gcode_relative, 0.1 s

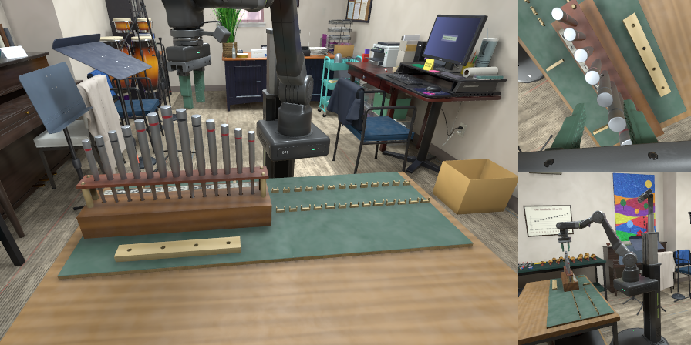R 502 -413 355, 0 0 -100, 85 -53 0, 45. Base. Camera 1214 -416 541, -85 19 -48, 22 98 0

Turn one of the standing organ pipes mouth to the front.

G91 G1 X-0.8 Y-0.4 Z-7.0
